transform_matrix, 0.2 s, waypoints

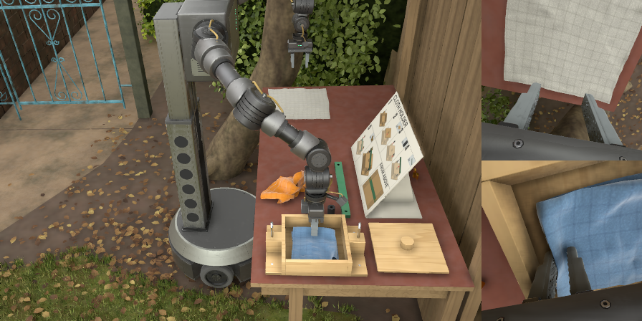R 446 -660 832, 0 -11 -99, 3 -99 11, 15. L 398 294 972, 0 0 -100, -100 -3 0, 54. Base. Camera 373 -1808 1968, -11 80 -59, 99 10 -5
right matrix: 1.000 0.027 -0.002 0.446 0.027 -0.994 -0.105 -0.660 -0.005 0.105 -0.994 0.832; gripper: 0.015
left matrix: 0.029 -1.000 0.001 0.398 -1.000 -0.029 0.001 0.294 -0.001 -0.001 -1.000 0.972; gripper: 0.054
base: 0.000 0.000 0.000

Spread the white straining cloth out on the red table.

right matrix: 1.000 0.027 0.001 0.445 0.027 -0.994 -0.110 -0.660 -0.002 0.110 -0.994 0.842
left matrix: 0.030 -1.000 -0.007 0.398 -1.000 -0.030 -0.004 0.294 0.004 0.007 -1.000 0.972
